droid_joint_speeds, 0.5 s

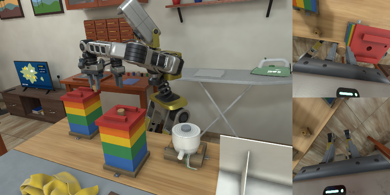R joints 102 27 -83 132 -73 93 103, 260 -60 232, 0 -1 -100, 4 -100 1, 44. L joints 113 21 -95 90 -68 94 -79, 435 53 292, 0 1 -100, 53 -85 -1, 28. Torso joints 410. Base. Camera 668 1042 607, -44 -82 -38, -86 50 -7

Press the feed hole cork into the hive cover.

[0.00, -0.01, -0.01, 0.00, -0.01, 0.00, 0.00, 0.60, -0.12, -0.77, -0.04, -1.10, -0.05, 0.07, -0.22, 1.00, 0.003, 0.000, 0.000, 0.000]
